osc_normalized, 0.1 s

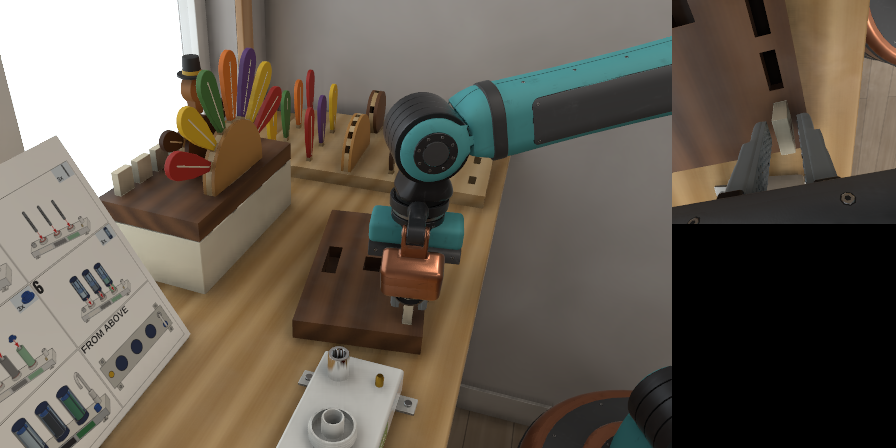R 501 216 64, -1 0 -100, -99 -17 1, 24. Base. Camera 395 855 554, 27 -82 -51, -95 -33 3

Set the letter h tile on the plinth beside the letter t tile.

[0.001, -0.002, 0.063, 0.000, 0.000, 0.000, 0.56, 0.000, 0.000, 0.000]
